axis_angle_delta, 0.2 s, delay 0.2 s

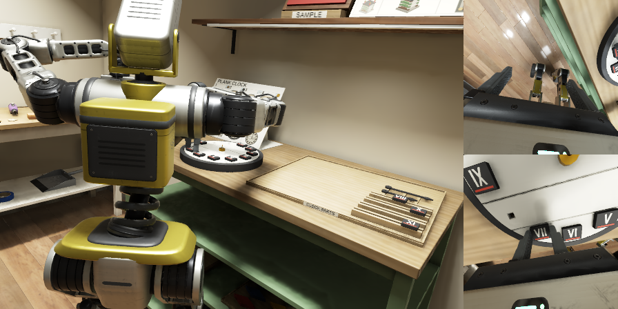R 446 -74 46, -3 4 -100, -68 -73 0, 35. L 360 162 171, 0 0 -100, 0 -100 0, 110. Base. Camera -744 -204 388, 96 -2 -29, 1 -100 8

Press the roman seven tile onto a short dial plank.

right position: 0.0 0.0 0.2; rotation: -0.20 0.98 0.00 0.5; gripper: 4.7
left position: 0.0 0.0 0.0
base: 0.0 0.0 0.0
